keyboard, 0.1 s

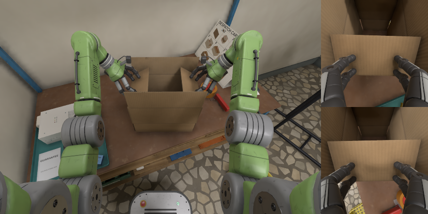R 168 513 480, -53 85 1, 0 -1 100, 90, tips 19 -53 147, 18 53 147, -18 53 147, -18 -54 146. L -124 511 479, 54 84 1, 1 0 -100, 89, tips 19 53 147, 18 -52 147, -18 -53 146, -18 55 146. Base. Head 0 55. Camera 787, 0 82 57, 100 0 0

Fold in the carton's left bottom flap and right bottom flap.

R> a9 f6 l1 x2 L> d11 f6 j2 x1 index 0 0 -1
